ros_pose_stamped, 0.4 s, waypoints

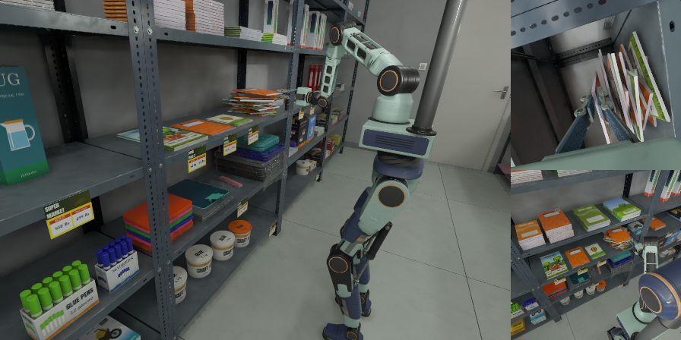R 654 -358 1069, 99 -11 2, 2 0 -100, 6. Base. Camera -39 1193 1263, 44 -82 -38, -87 -49 5
pose: {position: {x: 0.6542, y: -0.3583, z: 1.0690}, orientation: {x: -0.466, y: 0.523, z: -0.532, w: 0.476}}
gripper: {position: 0.0065}
base: {forward: 0.0000, left: 0.0000, turn_left: 0.000}

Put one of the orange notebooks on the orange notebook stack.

pose: {position: {x: 0.6375, y: -0.1920, z: 1.0708}, orientation: {x: -0.476, y: 0.513, z: -0.522, w: 0.488}}
gripper: {position: 0.0000}
base: {forward: 0.0002, left: -0.0001, turn_left: 0.000}
